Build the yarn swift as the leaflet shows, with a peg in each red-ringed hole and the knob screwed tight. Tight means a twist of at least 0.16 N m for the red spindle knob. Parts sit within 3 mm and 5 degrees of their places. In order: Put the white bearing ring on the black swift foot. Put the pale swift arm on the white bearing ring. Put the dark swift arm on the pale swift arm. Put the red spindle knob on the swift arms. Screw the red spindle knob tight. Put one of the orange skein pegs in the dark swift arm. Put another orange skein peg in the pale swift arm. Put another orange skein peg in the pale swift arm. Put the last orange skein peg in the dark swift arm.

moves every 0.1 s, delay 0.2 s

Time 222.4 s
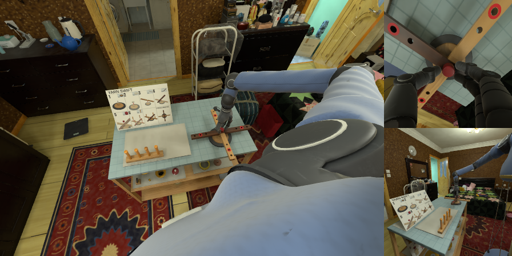C553 R548709408501600498571501571028t500474676i515525678m485525678e638583366 E466552

R500499499500503500500t500499500i500496500m500496500
R500498499500513500500i500496500m500496500
R500498499501524499500t500501500i500501500m500499500e499498501
R499499499501536499500t500507498i500497499m500497499
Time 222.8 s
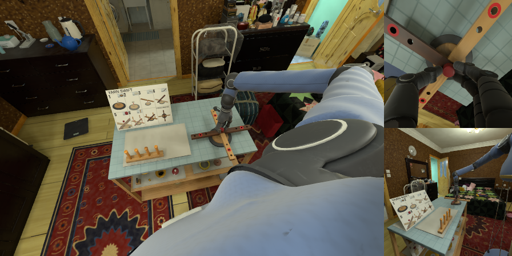C553 R548709408500600498573501568023t500475677i515520678m485521678e638583366 E466552

R499498499501545499500t500512496i500494497m500493497
R500499499501549499500t500514495i500490496m500490496
R500498500501549498500m500490496
R500498500500551498500
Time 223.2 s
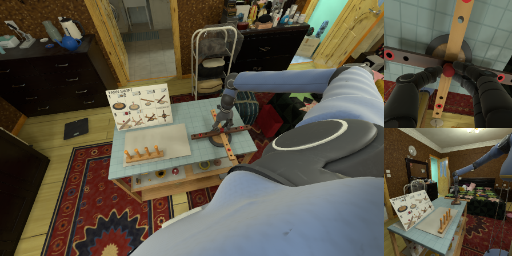C553 R548709408500600498598500520020t500477676i515519677m485520678e638584366 E466552

R501498499501550499500m500490497
R501498499501550499500
R501498499501550499500
R501498499500550498500
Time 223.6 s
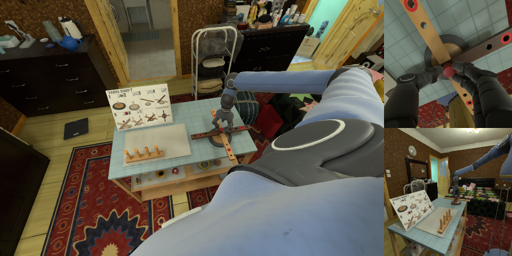C553 R548709408500600498586499450019t500478676i515519677m485520678e639585365 E466552

R501498499500550498500
R501498499501550498500
R501498498501550498500
R501498498501550499500
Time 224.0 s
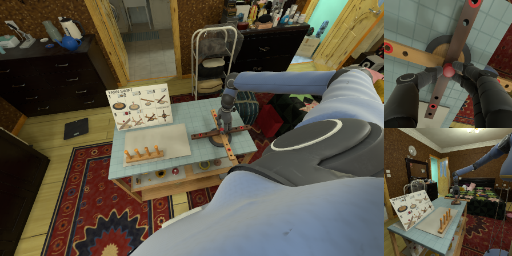C553 R548709408500600497531497405019t500478676i515519677m485520678e639586365 E466552

R501498498501550499500
R501498498501550498500
R500498498500550498500
R500498498500550499500
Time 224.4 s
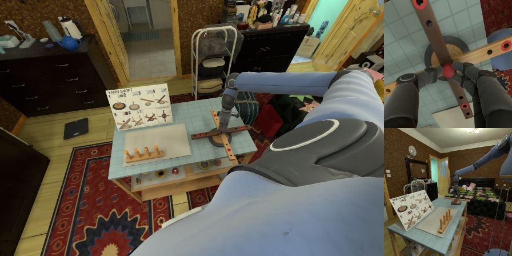C553 R549709408500600498461498408019t500478676i515519677m485520678e639587364 E466552

R500498498501550499500
R500498497501550498500e500500500
R500498497501550498500
R500498498500550499500
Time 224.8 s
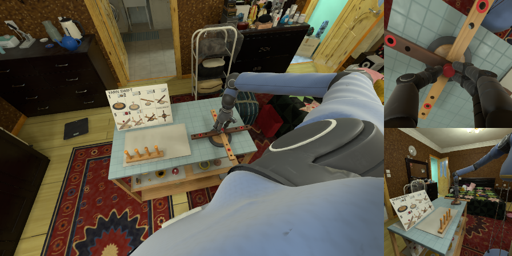C553 R549709408500600498410499457019t500478676i515519677m485520678e639587364 E466552

R500498498500550499500
R499498498501550498500
R499498498501550498500
R499498498500550499500
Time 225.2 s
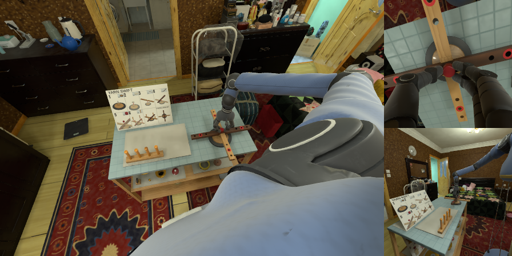C553 R549709408500600498404501528019t500478676i515519677m485520678e640588363 E466552

R499498498500550499500
R499498498501549498500
R499498498501550498500
R499498499500546499500
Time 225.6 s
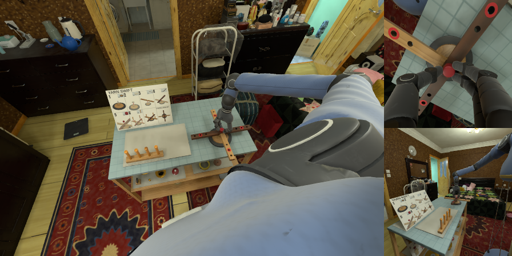C553 R548709408500600498447502585019t500478676i515519677m485520678e640590363 E466552

R499498499500538499500
R499498499500526499500i500493498m500490496
hold
R500498499500503500500
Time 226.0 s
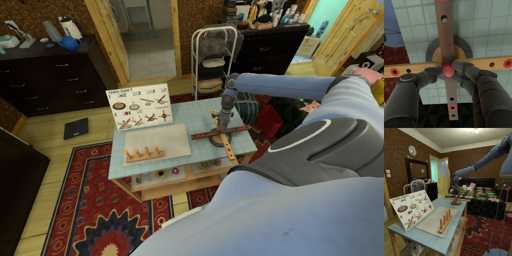C553 R548709408501600498505502600019t500478676i515518677m485520678e639592362 E466552

hold
hold
Rt500507498i500496499m500495498
R500498498500498500500t500501500i500499500m500499500
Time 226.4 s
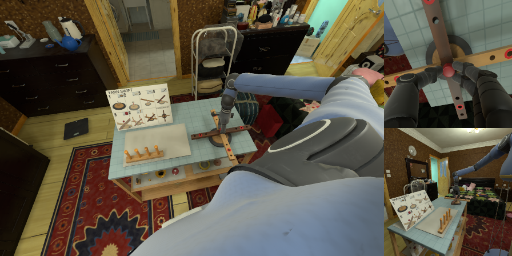C553 R548709408500600498510502599019t500478676i515519677m485519677e639592362 E466552

R500498498500488500500t500499500i500501500m500501500
R500498498499475500500t500497500i500503500m500503500
R500498499499463501500t500496500i500504500m500504500
R500499499499455501500t500493500i500507500m500508500
R500499499500451501500t500495500i500507500m500508500
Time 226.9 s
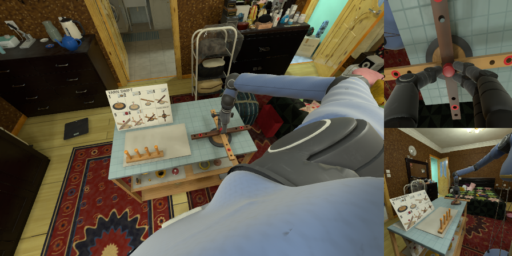C553 R548709408501600498486502599024t500475677i515522677m485522678e639591362 E466552

R500498499500450502500m500505500
R500498499499451502500t500499500i500503501e501493502
R500498499499451501500
R500498500500451501500
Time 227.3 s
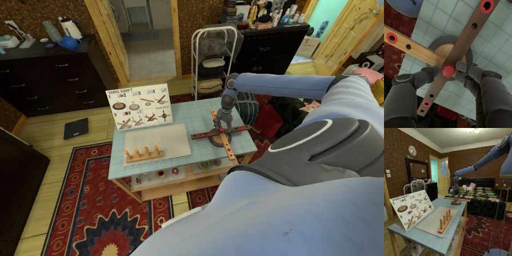C553 R549709408500600498426502567036t500470677i515528677m485529678e639589363 E466552

R500498500500450501500
R500498500500450501500
R500498499499450501500
R500499499499451501500
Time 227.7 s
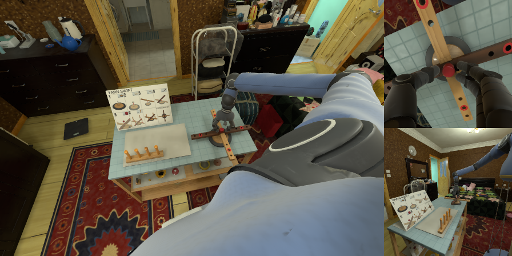C553 R548709408500600498400501501037t500469677i515529678m485529678e639588364 E466552

R500499499500450501500
R499498499500450502500
R499498499499450501500
R499498499499450501500
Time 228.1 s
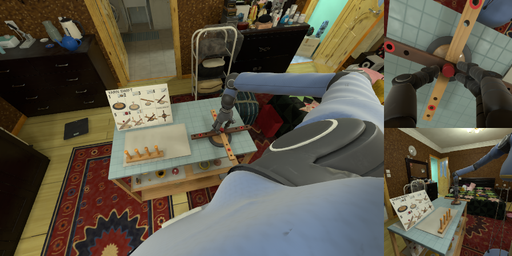C553 R549709408501600498424499435037t500469677i515529678m485529678e639587364 E466552

R499499499500451501500
R500498499500451502500
R499498499499451502500
R499498499499451501500
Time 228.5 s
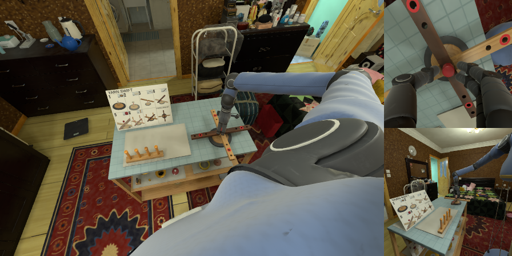C553 R548709408501600498485498401037t500469677i515529678m485529678e639587365 E466552

R499499498500450501500
R499498498500451501500
R499498499500450502500
R499498499499450502500
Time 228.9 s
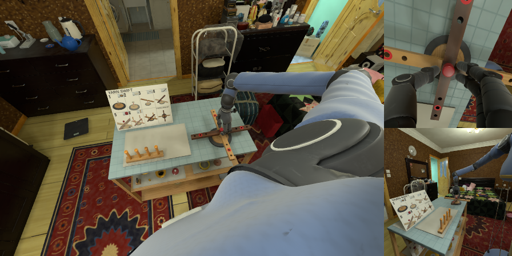C553 R548709408501600498554498416037t500469677i515529678m485529678e638586365 E466552

R500499498499450501500e500495502
R499499497500451501500
R499498498500451501500
R500498498499450501500
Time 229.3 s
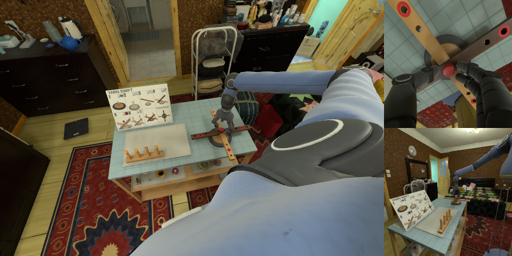C553 R548709408501600498596499472037t500469677i515529678m485529678e638584366 E466552

R500498498499451502500
R500498498499452502500
R500498498500459501500
R500498499500471501500
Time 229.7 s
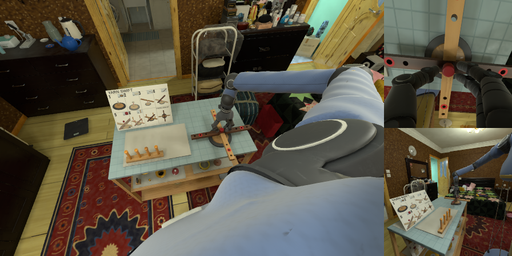C553 R548709408500600497591501542037t500469677i515529678m485529678e638583366 E466552

R500498499500485500500
R500498499500495500500
R499499498
hold
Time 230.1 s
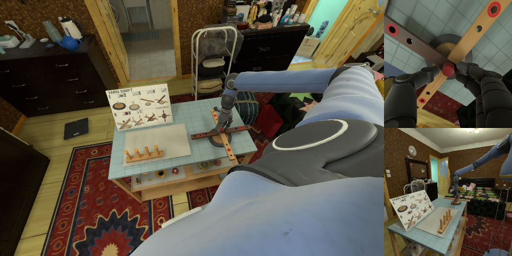C553 R548709408501600498570501571037t500469677i515529678m485529678e638583366 E466552

hold
Rt500502500i500498500m500499500
Rt500505500i500495500m500496500
Ri500495500
Rt500505500i500495500m500496500
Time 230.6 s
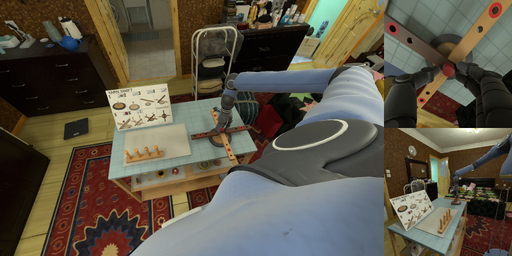C553 R548709408501600498570501571032t500472677i515527678m485527678e638583366 E466552

Rt500505500i500495500m500496500
R500498499500501500500t500505500i500495500m500496500
Rt500501500i500495500m500496500
R500498499500504500500t500499500i500499500m500496501
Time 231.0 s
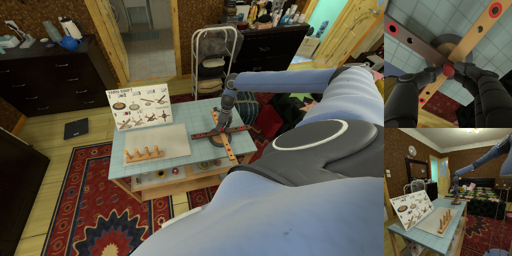C553 R548709408501600498571501571024t500476677i515522678m485523678e638583366 E466552

R500498499501513500500m500496500
R499499499501523499500m500495500
R499499499500535499500m500494500
R499498499500545499500t500502499i500498499m500499499
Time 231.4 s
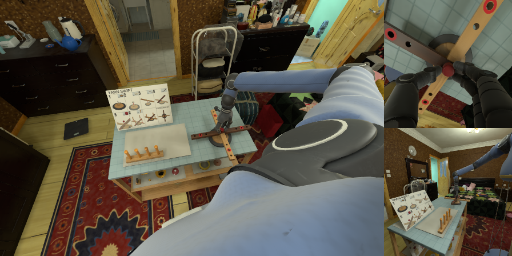C553 R548709408501600498582501557023t500475677i515521679m485519678e638583366 E466552

R499498499501550499500t500508497i500494498m500495498
R499499499501549498500t500513496i500491497m500492497
R499499499501550498500t500515495i500489497m500489496
R499498499501550499500
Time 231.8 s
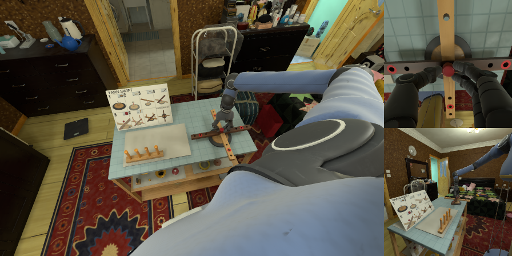C553 R548709408500600498600499493020t500477676i515520678m485519678e638585366 E466552

R500498499501551499500i500489496m500489496
R500498499501550499500
R500498498500550498500
R500498498500550498500e499501501
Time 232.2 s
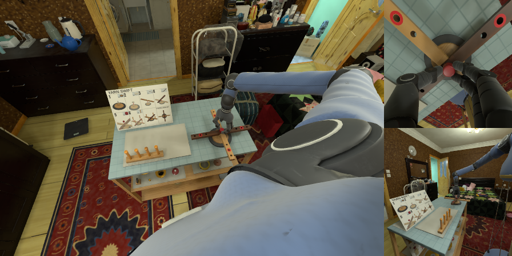C553 R548710408500600498570499428019t500478676i515519678m485518678e639586365 E466552

R500498499501550499500
R500498499501550499500
R500498498500550498500
R500498498500550498500
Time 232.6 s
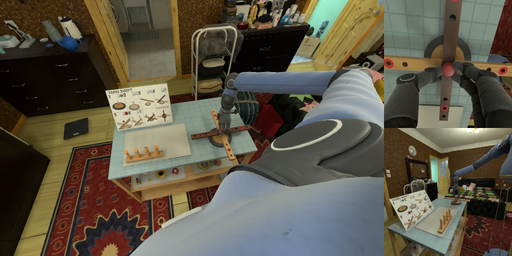C553 R548709408500600498505498400019t500477676i515519678m485518678e639586365 E466552

R500498498501550499500
R500498498501550499500
R500498498500551498500
R500498498500550498500
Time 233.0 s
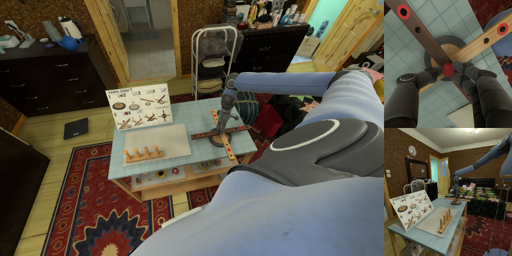C553 R548709408500600498438499422019t500477676i515519678m485518678e639587364 E466552

R500498498501550499500
R500498498501550499500
R500498498500550499500
R499498498500551498500
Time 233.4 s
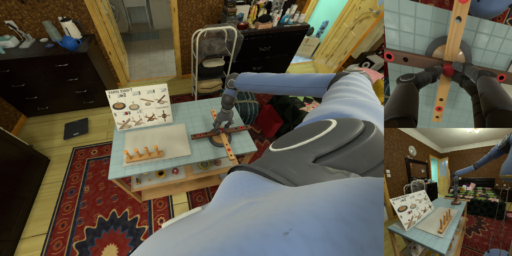C553 R548709408500600498402500482019t500477677i515519678m485517678e639588363 E466552

R499498498501550498500
R499498498501550498500
R499498498501550499500
R499498498500550499500
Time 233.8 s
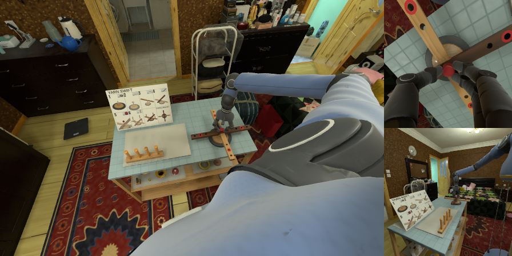C553 R548709408501600498415502553019t500477677i515519678m485517678e639590363 E466552

R499498498500549499500e500500500
R499498498501550499500
R499498498501546499500
R499498498500538499500
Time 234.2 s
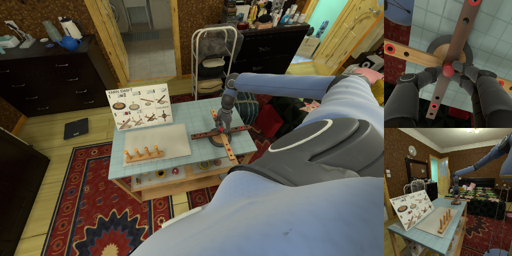C553 R548710408500600498470502595019t500477677i515519678m485517678e639590363 E466552

R499498499500526499500
R499498499500513500500
hold
R499498499500500500500t500512495i500492497m500492497
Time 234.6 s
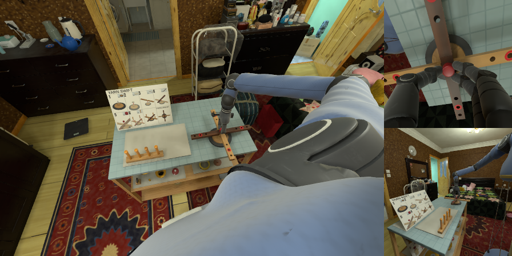C553 R548710408500600498510502599018t500477677i515519678m485517678e639591362 E466552

Rt500510497i500493498m500494498
Rt500511496i500492498m500493498
Rt500513495i500491497m500491497
Rt500514495i500490497e499495503
Re499490505
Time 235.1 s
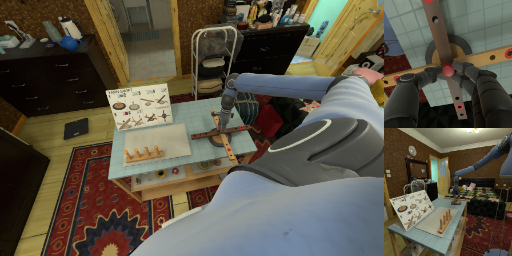C553 R548710408500600498510502599019t500477677i515519678m485518678e639591362 E466552

Re499488506
Re499489505
Re499489505
hold
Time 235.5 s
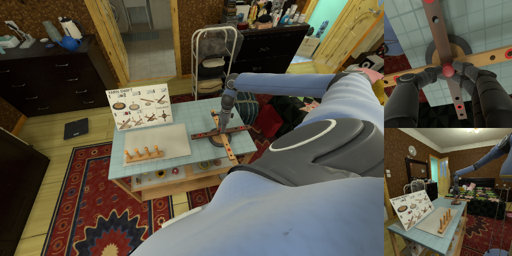C553 R548709408501600498510502599019t500477676i515519678m485518678e639586365 E466552

Rt500512496i500491497m500492497e499491504
Rt500513495m500491497
Rt500514495i500490497e498490505
Rt500513495i500491497m500492497
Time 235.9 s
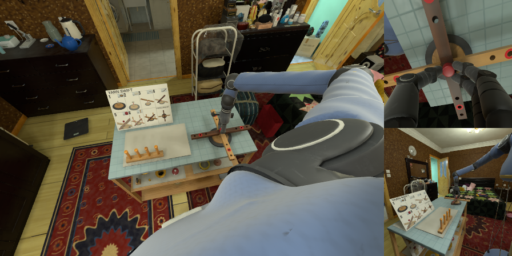C553 R548710408501600498510502599019t500477677i515519678m485518678e638583366 E466552

Rt500514495i500490497m500490497e498490505
hold
Re498492504
hold
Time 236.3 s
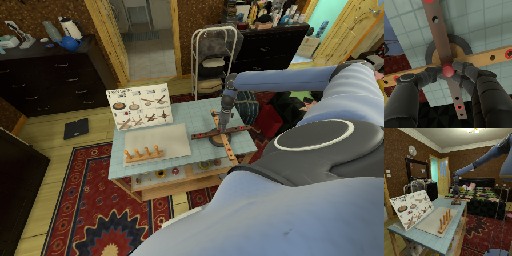C553 R548709408501600498510502599019t500477677i515519678m485517678e637579368 E466552

R499498498e498492504
Re498492504
Re498492504
hold
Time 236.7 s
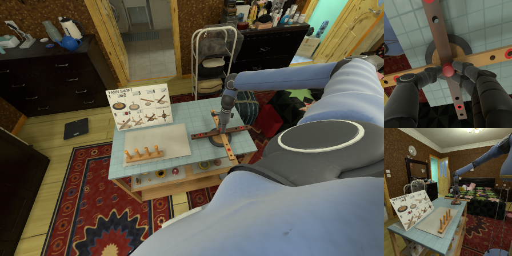C553 R548709408501600498510502599018t500477677i515519678m485518678e637576370 E466552

Re497493504
hold
Re497493504
hold
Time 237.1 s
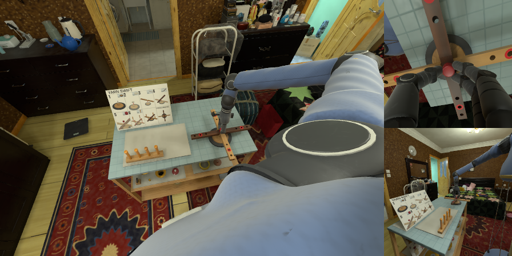C553 R548709408501600498510502599018t500477677i515519678m485518678e636573371 E466552

Re497493504
hold
Re497493504
R499499498
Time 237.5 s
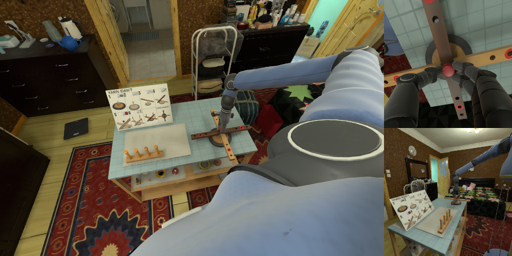C553 R548709408501600498510502599018t500477677i515519678m485518678e635570372 E466552

Re497493504
Re496491505
hold
Rt500512496i500491497m500491497e496494504
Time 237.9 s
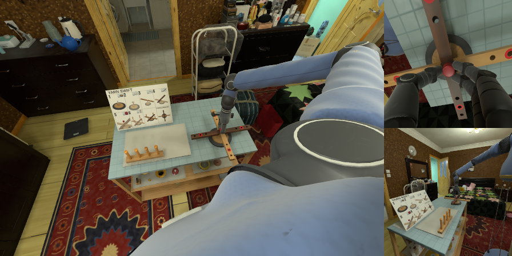C553 R548709408500600498510502599018t500477677i515519678m485518678e634567374 E466552

Rt500505498i500496498m500496498
Rt500499500i500501500m500501500
R499499498500492500500t500498500i500502500m500502500
R500499498500480501500t500497500i500503500m500503500
